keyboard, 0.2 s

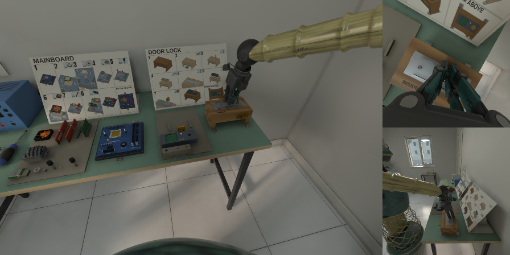R 178 432 671, -12 96 24, 91 1 41, 8. Camera 1343, 0 68 74, 100 0 0

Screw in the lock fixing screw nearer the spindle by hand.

> d5 w2 e20 x8
